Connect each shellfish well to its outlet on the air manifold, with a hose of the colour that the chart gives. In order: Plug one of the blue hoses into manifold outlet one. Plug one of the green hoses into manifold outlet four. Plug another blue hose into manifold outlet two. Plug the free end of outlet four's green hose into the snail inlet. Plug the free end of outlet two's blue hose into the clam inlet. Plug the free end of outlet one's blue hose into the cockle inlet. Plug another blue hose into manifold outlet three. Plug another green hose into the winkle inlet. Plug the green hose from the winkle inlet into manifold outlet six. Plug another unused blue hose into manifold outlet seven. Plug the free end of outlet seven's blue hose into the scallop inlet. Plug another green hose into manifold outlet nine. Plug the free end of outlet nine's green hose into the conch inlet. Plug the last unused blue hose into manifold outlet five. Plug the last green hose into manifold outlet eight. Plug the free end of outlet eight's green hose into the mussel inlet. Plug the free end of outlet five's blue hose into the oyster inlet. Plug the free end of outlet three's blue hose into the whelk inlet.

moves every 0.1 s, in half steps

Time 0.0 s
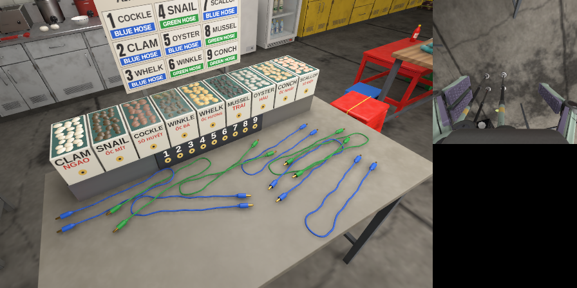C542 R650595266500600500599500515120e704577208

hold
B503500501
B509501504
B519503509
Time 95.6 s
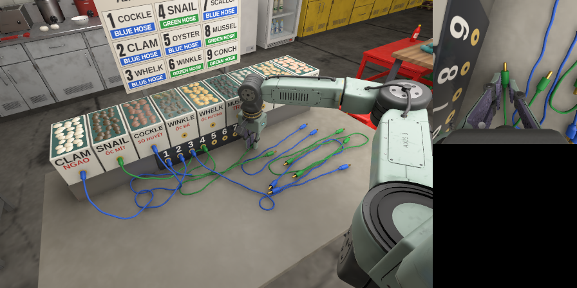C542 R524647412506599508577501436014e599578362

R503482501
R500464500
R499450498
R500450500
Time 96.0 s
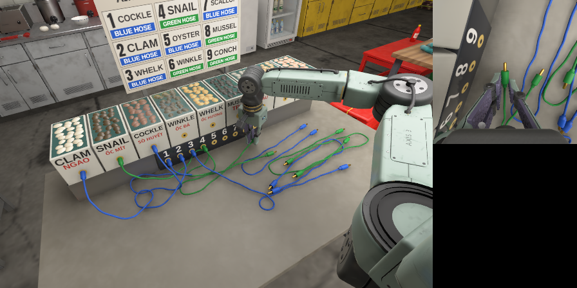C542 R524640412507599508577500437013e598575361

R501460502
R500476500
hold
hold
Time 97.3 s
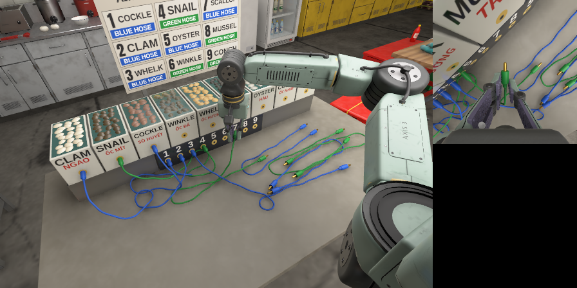C542 R504623396502600509598500482013e589567363

R410480428496436500500e443500521
R411480432496438502500e436500520
R414482444496442502500e435502519
R420488461498448501500e434504517
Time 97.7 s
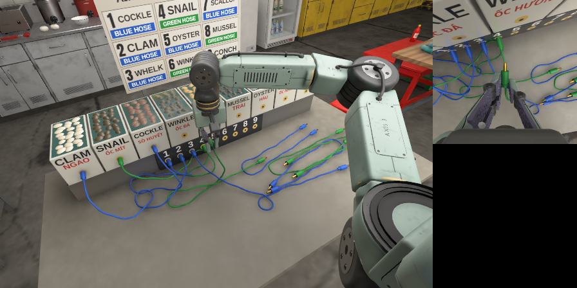C542 R486619382498600507596500526013e576566367

R429500490497462499500
R438508515498474501500
R457512530500486500500
R476510531
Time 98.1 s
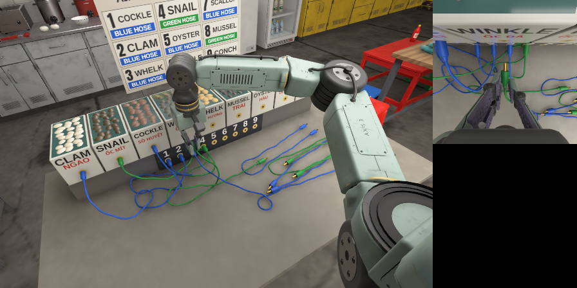C542 R473620383498600505589500546013e564569370

R491506521501500502500
hold
hold
hold
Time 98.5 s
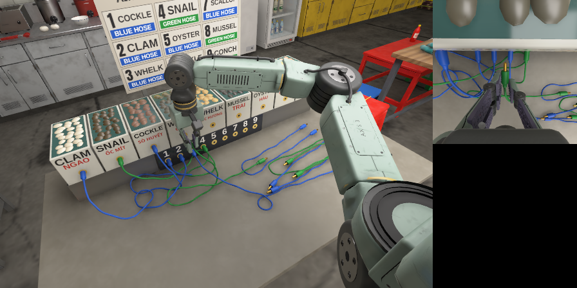C542 R472620386497600505589500546013e562570370

hold
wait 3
R493498513503498501500
R485498524
R485498526
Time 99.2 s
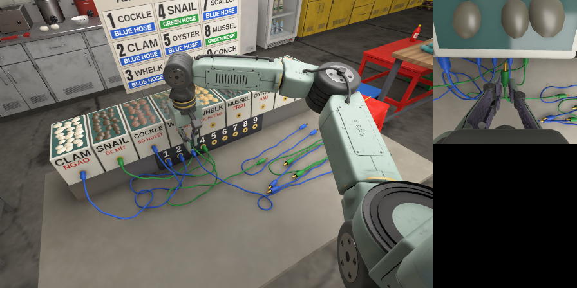C542 R470620388497600506588500547013e561570371

R487500523e487496500
R490500519
R490498519
R490498519503498501500
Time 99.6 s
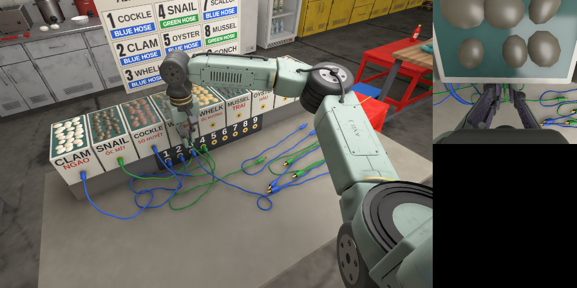C542 R468620392497600505588500547013e558570371

R490498519
hold
R494498510
hold
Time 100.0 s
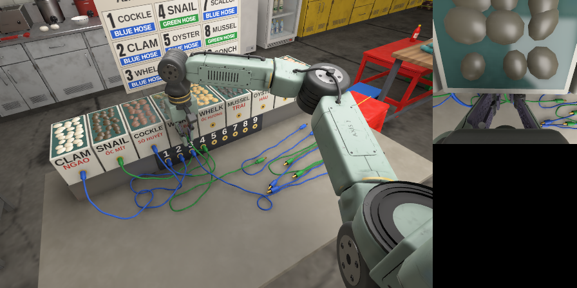C542 R468620394498600505588499548013e556570371

hold
R499498503
R501498497
hold
R501498497
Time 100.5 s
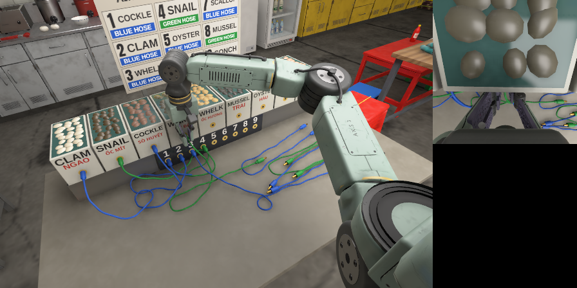C542 R468620393497600507588499548013e557570371

hold
hold
R501498497500500500516
hold
hold
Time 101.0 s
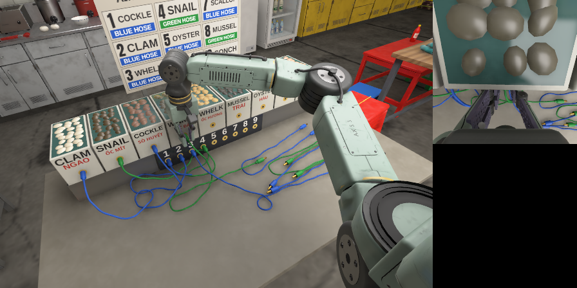C542 R468620393497600507588499548023e557570371

hold
hold
hold
R504492491
R511478478
